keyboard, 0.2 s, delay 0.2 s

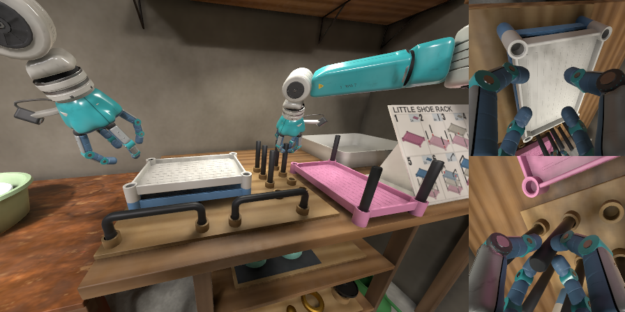R 183 159 527, 9 91 40, -81 30 -51, 19, tips 0 -16 122, 14 0 122, 0 16 122, -18 0 122. L -237 100 325, 9 87 49, -85 -18 49, 50, tips 0 32 123, 32 0 123, 0 -32 123, -32 0 123. Base. Head -21 20. Camera 279, 0 34 94, 100 0 0

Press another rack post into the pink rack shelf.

R> a14 r16 s14 i4 q2 z22 ring 1 0 0
